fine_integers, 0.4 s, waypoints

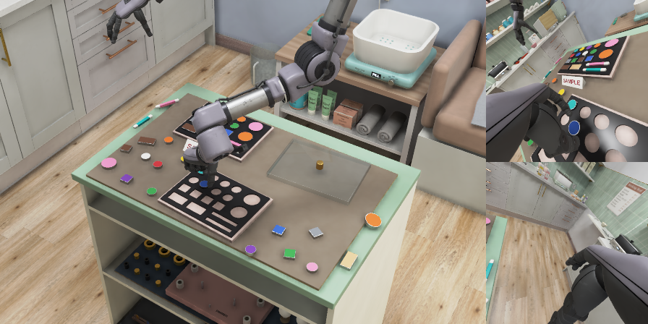R 545 -328 211, 0 0 -100, 100 0 0, 96, tips 15 -12 123, 26 105 124, 5 106 125, -16 106 122, -40 102 103. L 445 229 60, 1 0 -100, -16 99 0, 22, tips 15 -21 124, 23 -71 126, 5 -44 67, -12 -41 59, -27 -39 54. Base. Camera 725 1492 1222, -22 -73 -65, -96 29 0
54452,-32756,21058,22212,22216,3,9600,1502,-1205,12306,2592,10542,12444,500,10633,12532,-1610,10617,12174,-3972,10201,10319,44500,22891,6019,-2568,31230,-25,2163,1506,-2079,12431,2261,-7085,12552,500,-4398,6655,-1156,-4124,5886,-2743,-3891,5378,0,0,0

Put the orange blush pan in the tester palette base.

54407,-32740,21030,22210,22213,-4,9600,1499,-1201,12307,2591,10539,12445,500,10631,12533,-1610,10615,12175,-3972,10200,10320,30724,30972,8177,1056,30762,-987,3341,1505,-1312,12431,2347,-7936,12551,500,-4363,7332,-1147,-4024,6546,-2729,-3749,5914,4,11,3
